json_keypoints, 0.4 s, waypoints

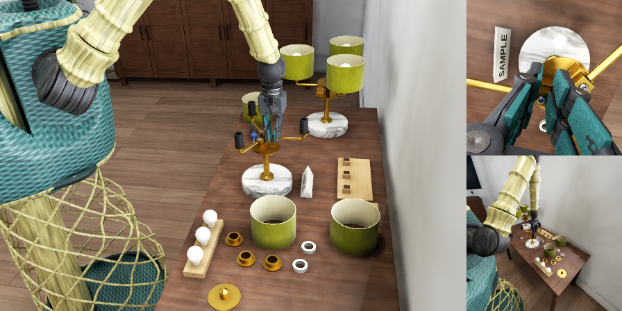R 639 -298 222, 0 0 -100, -72 70 0, 15. Base. Camera 0 -1370 937, 35 77 -53, 89 -46 -7
{"arm": {"points": [639.4, -298.1, 341.8, 651.6, -310.5, 221.8, 626.4, -286.0, 221.8]}, "base": [0.0, 0.0, 0.000]}

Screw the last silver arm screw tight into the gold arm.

{"arm": {"points": [645.7, -300.7, 341.5, 661.8, -307.5, 221.5, 629.1, -294.4, 221.6]}, "base": [0.1, 0.0, 0.000]}
